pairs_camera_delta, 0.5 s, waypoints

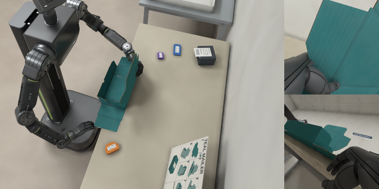R -316 191 1792, 73 -10 67, 46 -66 -60, 18, tips 12 24 105, 18 55 105, 3 55 105, -10 55 102, -23 57 92. L -37 -125 1845, -18 96 -22, -97 -14 20, 0, tips 13 -31 103, 18 -41 105, 4 -40 103, -10 -38 102, -23 -39 91. Base. Camera 2373, 6 -54 -84

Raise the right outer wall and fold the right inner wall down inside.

R: position x=+30 y=-17 z=-48 rotation rx=-0.6 ry=-2.7 rz=-1.4 grip=+7 thumb thumb_x=+0 thumb_y=-4 thumb_z=+0 index index_x=+0 index_y=+4 index_z=+0 middle middle_x=+0 middle_y=+5 middle_z=+0 ring ring_x=+0 ring_y=+4 ring_z=+0 little little_x=+0 little_y=+4 little_z=+0 | L: position x=-1 y=+4 z=+3 rotation rx=+0.3 ry=-0.1 rz=+0.3 grip=+1 thumb thumb_x=-3 thumb_y=-28 thumb_z=-15 index index_x=-3 index_y=+24 index_z=-15 middle middle_x=+0 middle_y=+9 middle_z=-6 ring ring_x=+1 ring_y=+2 ring_z=-1 | base forward=+0 left=+0 turn_left=+0.0
